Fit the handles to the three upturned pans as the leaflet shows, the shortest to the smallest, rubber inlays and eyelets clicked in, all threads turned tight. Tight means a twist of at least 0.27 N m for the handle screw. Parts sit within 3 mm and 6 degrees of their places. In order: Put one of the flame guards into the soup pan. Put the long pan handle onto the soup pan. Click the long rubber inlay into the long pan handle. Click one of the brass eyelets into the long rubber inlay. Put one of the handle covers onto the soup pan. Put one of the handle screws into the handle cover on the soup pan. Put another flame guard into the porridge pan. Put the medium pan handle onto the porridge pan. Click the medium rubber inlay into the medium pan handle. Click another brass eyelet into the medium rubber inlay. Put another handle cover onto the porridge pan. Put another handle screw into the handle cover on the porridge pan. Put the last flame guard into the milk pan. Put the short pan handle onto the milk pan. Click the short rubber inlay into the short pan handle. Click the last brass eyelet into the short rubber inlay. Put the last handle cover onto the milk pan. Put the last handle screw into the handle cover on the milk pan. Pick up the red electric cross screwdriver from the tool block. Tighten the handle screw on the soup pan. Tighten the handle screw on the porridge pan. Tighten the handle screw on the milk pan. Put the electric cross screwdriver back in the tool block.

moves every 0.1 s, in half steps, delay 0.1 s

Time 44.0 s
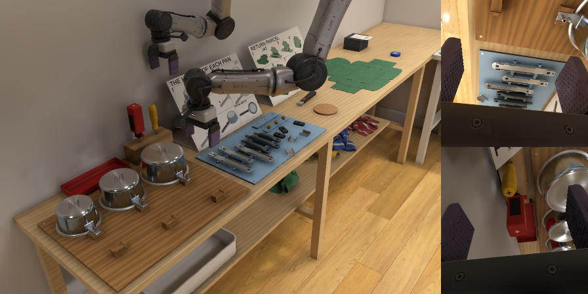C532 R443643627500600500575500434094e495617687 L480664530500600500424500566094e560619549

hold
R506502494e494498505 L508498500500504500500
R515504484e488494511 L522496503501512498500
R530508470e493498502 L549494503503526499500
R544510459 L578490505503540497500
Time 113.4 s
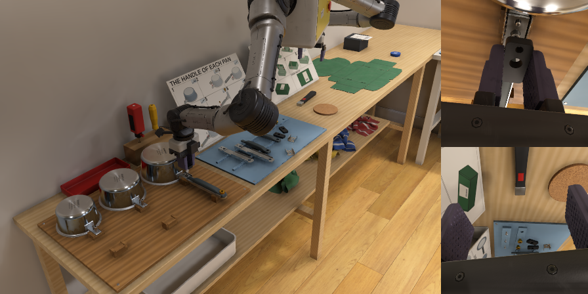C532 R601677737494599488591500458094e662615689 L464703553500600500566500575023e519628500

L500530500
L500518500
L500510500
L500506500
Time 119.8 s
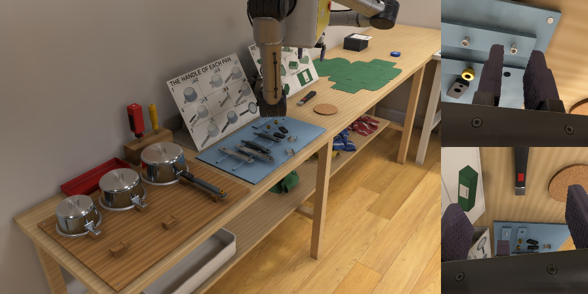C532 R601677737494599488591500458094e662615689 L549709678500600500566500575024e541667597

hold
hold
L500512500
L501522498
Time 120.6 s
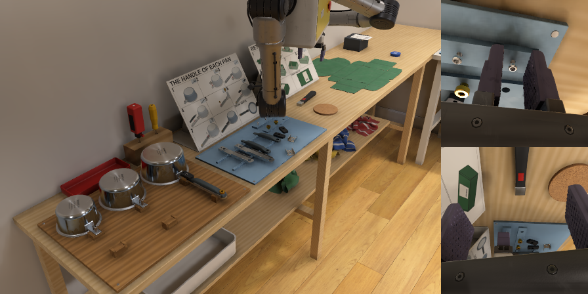C532 R601677737494599488591500458094e662615689 L549716678500600500566500575024e541667597

hold
hold
L500500500500500500477
hold
hold
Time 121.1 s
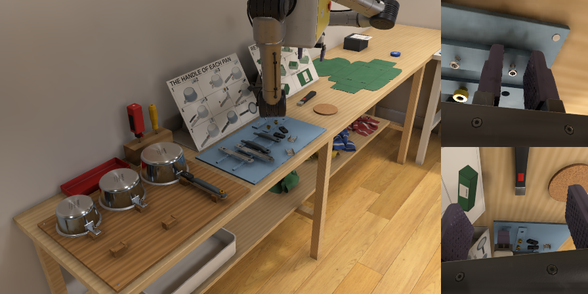C532 R601677737494599488591500458094e662615689 L549717678500600500566500575024e541667597

hold
hold
hold
hold
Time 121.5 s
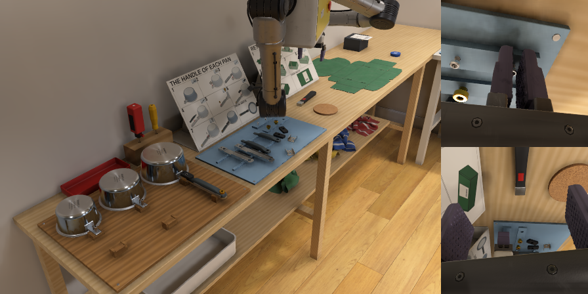C532 R601677737494599488591500458094e662615689 L549717678500600500566500575008e541667597

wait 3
L500486500
L499468497
L492454491
L484450478
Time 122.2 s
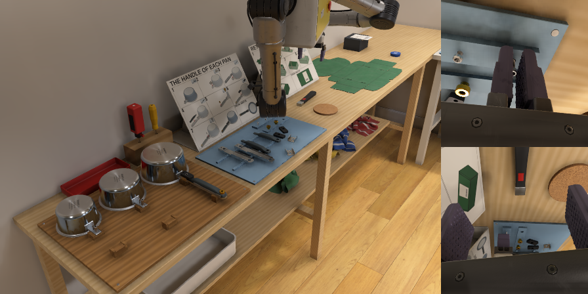C532 R601677737494599488591500458094e662615689 L549713678500600500566500575008e541667596

L465456451
L449468428
L439480414e458512418
L436488411
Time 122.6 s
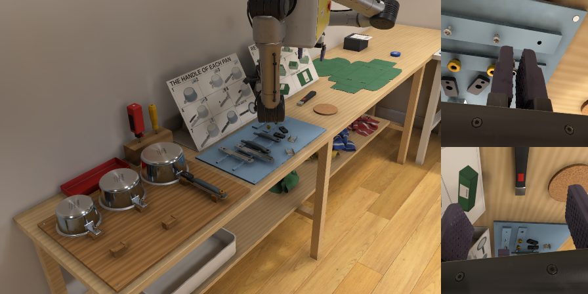C532 R601677737494599488591500458094e662615689 L542705669500600500566500575008e538669588

L434492410
L436492409
L438492410
L437494411
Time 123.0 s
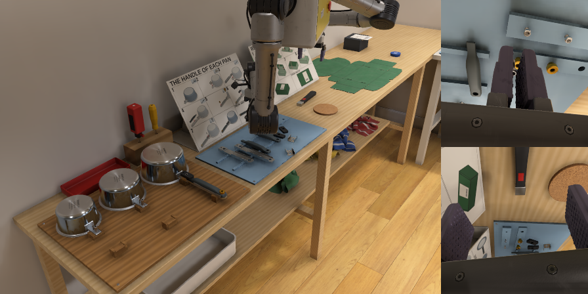C532 R601677737494599487591500458094e662615689 L527702648500600500566500575008e528669565

L437494413e460480412
L437494411
L436492411
L437494411
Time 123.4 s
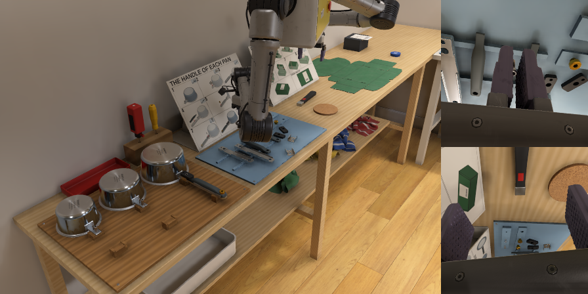C532 R601677737494599487591500458094e662615689 L514700629500600500566500575008e520663546

L437494411
L437494411
L437492411
L437492413
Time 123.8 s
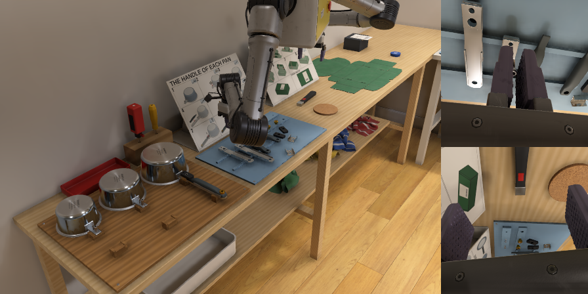C532 R601677737494599487591500458094e662615689 L501699610500600500566500575008e514653528

L435492413
L436494411
L437494411
L437492411
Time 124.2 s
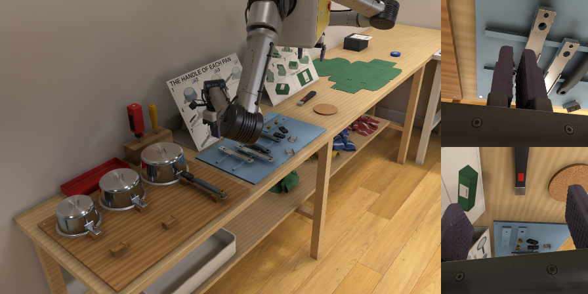C532 R601677737494599487591500458094e662615689 L487697592500600500566500575008e509639512

L437492411
L436494411
L436496411
L437498413
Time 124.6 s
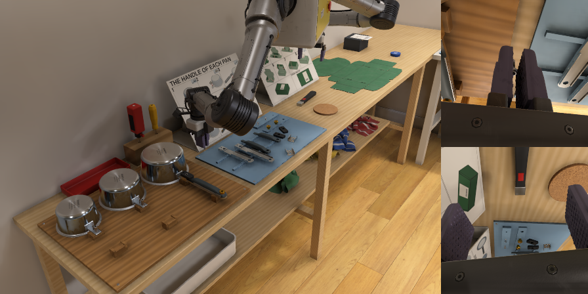C532 R601677737494599487591500458094e662615689 L476696575500600500566500575008e506627503

L443506420
L452516433
L469528457
L488534479
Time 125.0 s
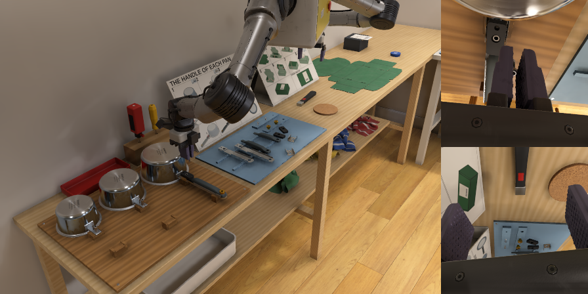C532 R601677737494599487591500458094e662615689 L463697558500600500566500575008e503614497

L497530495
L500518500
L498508499
hold
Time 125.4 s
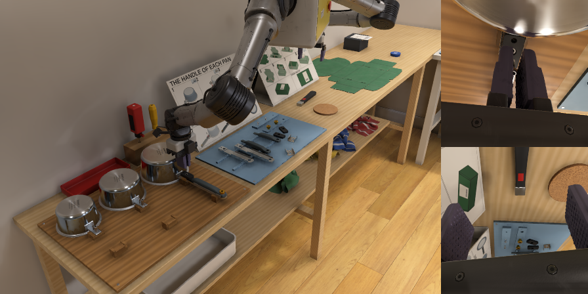C532 R601677737494599488591500458094e662615689 L462703556500600500566500575008e503617498

hold
hold
L500502500
L500508500
L500512500
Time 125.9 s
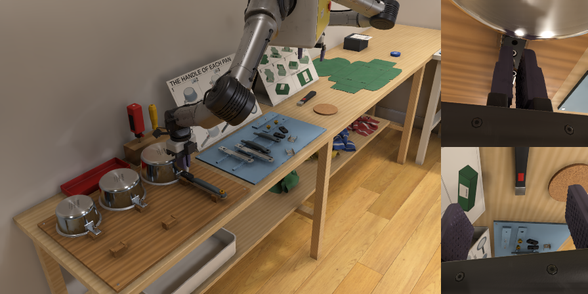C532 R601677737494599488591500458094e662615689 L461704555500600500566500575008e503617498

L500512500
L500510500
L500506500
L500504500
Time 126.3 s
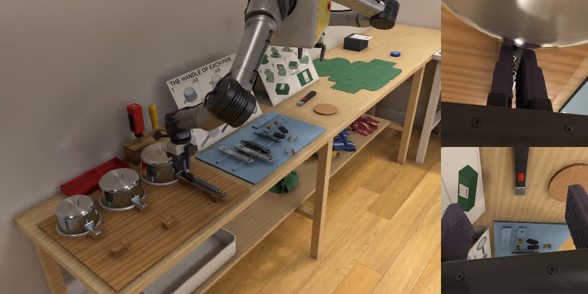C532 R601677737494599488591500458094e662615689 L462706556500600500566500575008e504619499

hold
L500504500
L500506500
L500506500
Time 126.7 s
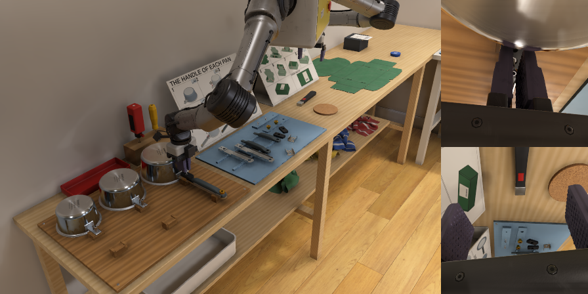C532 R601677737494599488591500458094e662615689 L461707556500600500566500575008e504620499

L500508500
L500510500
L500510500
L500508500
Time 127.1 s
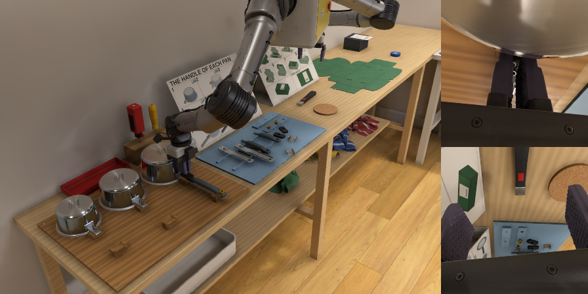C532 R601677737494599488591500458094e662615689 L461709556500600500566500575008e504621499

hold
L500500500
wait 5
L500500500500500500510
L500500500500500500509
hold
hold
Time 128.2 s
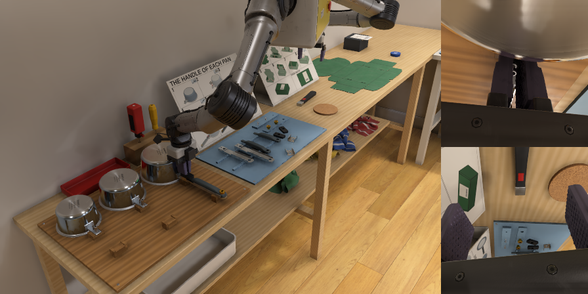C532 R601677737494599488591500458094e662615689 L461709556500600500566500575008e504621500

hold
hold
L500496500500500500522
L500482500
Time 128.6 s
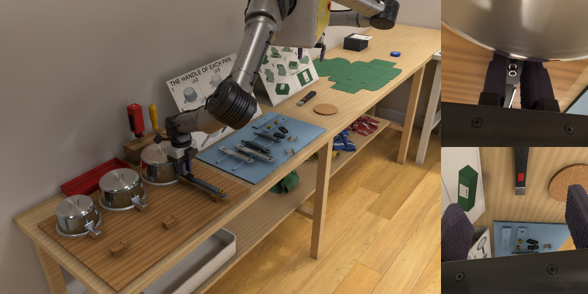C532 R601677737494599488591500458094e662615689 L462709556500600500566500575017e504621500

L508468502
L530462511500496500500
L557466524500490500500
L581476536500486500500
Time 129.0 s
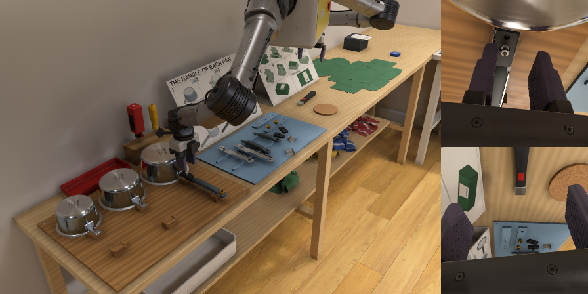C532 R601677737494599488591500458094e662615689 L466702557500600500564500577038e504617497

L596488542500484500500
L602496542501484498500
L604500543501484498500
L601502544500482500500
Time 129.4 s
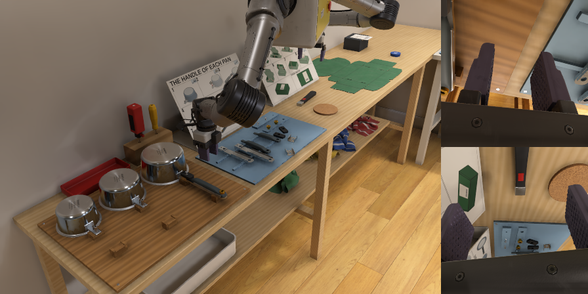C532 R601677737494599488591500458094e662615689 L486700566500600500555500584039e510618496

L600504548500480500500
L600504550500476500500
L599504552500470500500
L596504555500466500500
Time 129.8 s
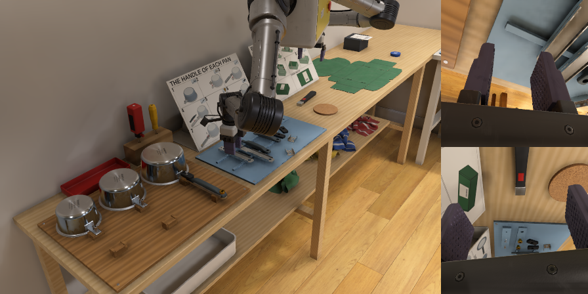C532 R601677737494599488591500458094e662615689 L507701576500600500541500591039e522628499

L595504559500462500500
L592502562500456500500
L591502566500452500500
L586504568500446500500
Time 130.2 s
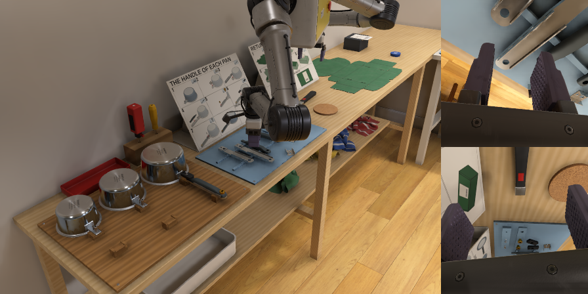C532 R601677737494599488591500458094e662615689 L527701588500600500511500599039e543640508

L585504570500442500500
L582504574500436500500e619518583
L581504576500434500500e617506589
L578504579500430500500e616492593
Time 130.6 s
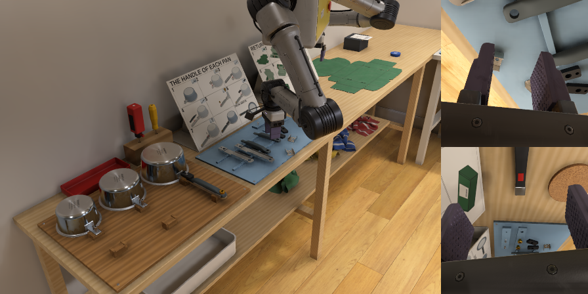C532 R601677737494599488591500458094e662615689 L544702604500600500467500595039e568647525

L576506578500430500500e611480595
L573510575500432500500e599472592
L565516566500438500500e580472579
L550524549500452500500
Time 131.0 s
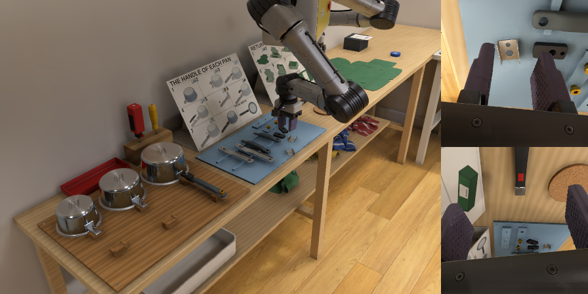C532 R601677737494599488591500458094e662615689 L560704620500600499426501567039e591643545

L532530533502468501500
L514530515
L505524504500496500500
hold
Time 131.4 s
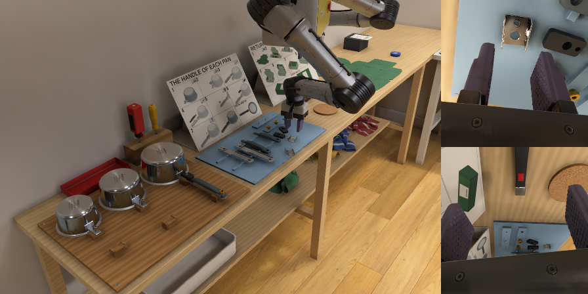C532 R601677737494599488591500458094e662615689 L566710626500600500414500551039e599641554

L500504500
hold
hold
L497512497500496500497
L494526494500492500497
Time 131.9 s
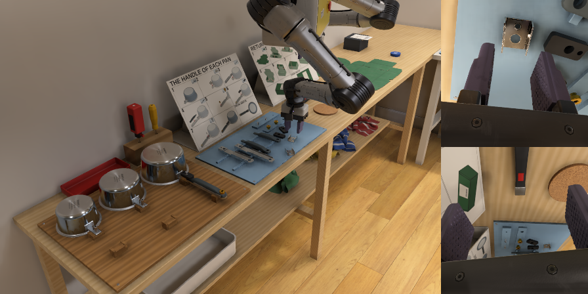C532 R601677737494599488591500458094e662615689 L566711626500600500414500551039e598641555

L494536494500492500500
L497538497
L501530498
L500518500
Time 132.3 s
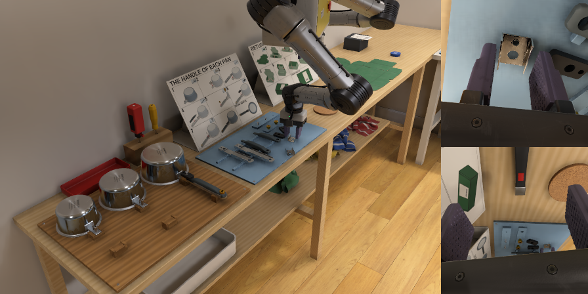C532 R601677737494599488591500458094e662615689 L565719625500600499412500547036e597643556

L500508500
hold
hold
L500500500500500500464
hold
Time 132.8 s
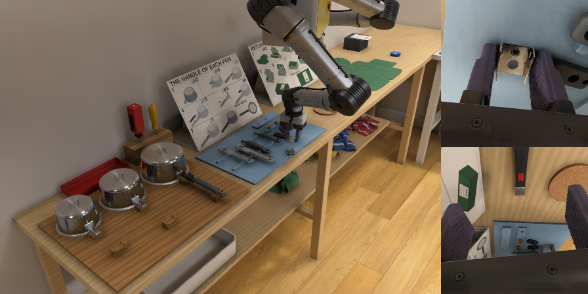C532 R601677737494599488591500458094e662615689 L565720625500600500412500547036e597643556

hold
hold
hold
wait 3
L500484500e500498492
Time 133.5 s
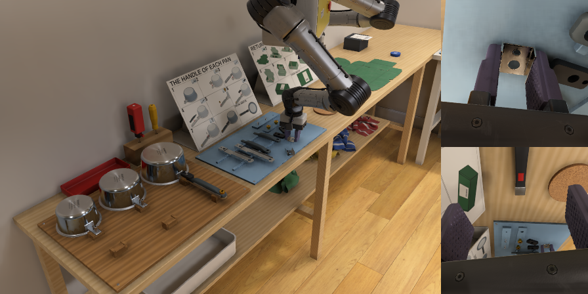C532 R601677737494599488591500458094e662615689 L565720625500600500412500547028e597643556

L499466497
L492454491500506500500
L480452483500514500500
L452458464500528500500
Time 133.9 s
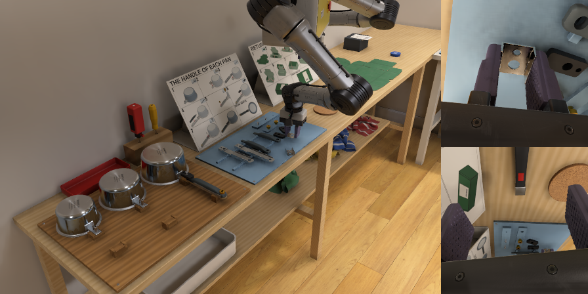C532 R601677737494599488591500458094e662615689 L564713624500600500413500550028e597642553

L429466446500542500500e441526435
L413476435500550500500e417532424
L410484432500552500500e405530422
L410488432500554500500
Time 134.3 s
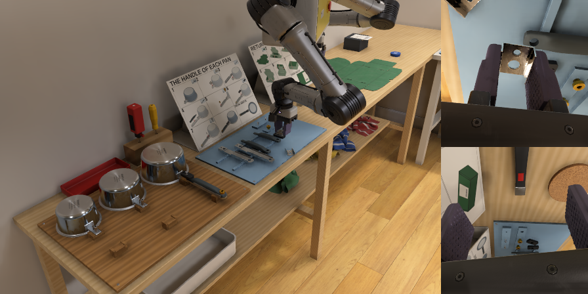C532 R601677737494599487591500458094e662615689 L551707614500600500429500570028e587646542

L410490432500554500500
L410492432500550500500
L410492432500548500500e390490424
L410490432500548500500e387480425
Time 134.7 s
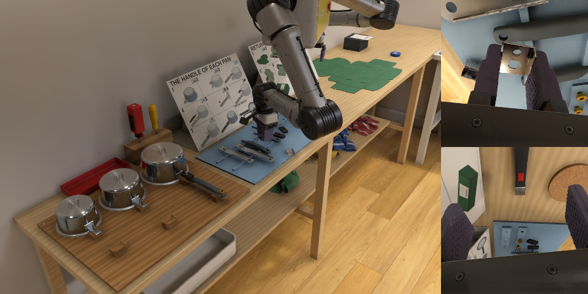C532 R601677737494599487591500458094e662615689 L530704598500600500465500594028e560648521

L408490432500546500500e390468428
L410492432500542500500e397458432
L410492432500540500500e402448438
L411490430499538502500e409440442
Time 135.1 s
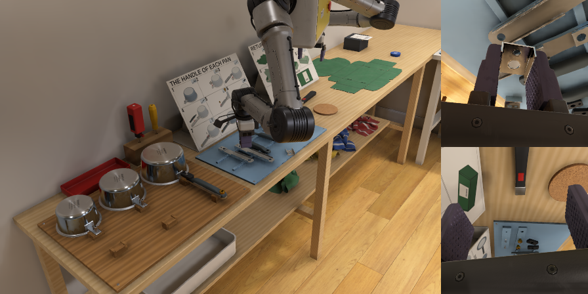C532 R601677737494599487591500458094e662615689 L514702585500600500493500600028e543642510

L411490430499536502500e414432448
L413492431500534500500
L410490432500532500500
L410490432500530500500
